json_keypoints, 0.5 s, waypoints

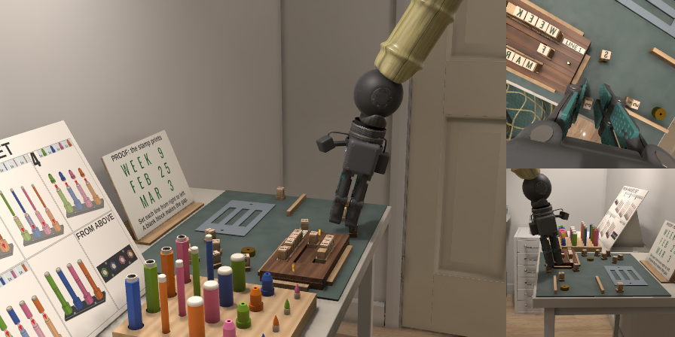R 663 -1 830, 14 19 -97, 78 -63 -1, 24. Camera -220 688 1236, 84 -47 -27, -49 -87 -3
{"arm": {"points": [645.5, -23.3, 947.0, 645.8, 12.9, 830.5, 679.7, -14.6, 830.2]}}

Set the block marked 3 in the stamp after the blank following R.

{"arm": {"points": [645.7, -22.8, 937.0, 651.1, 9.6, 820.5, 675.6, -10.6, 820.3]}}
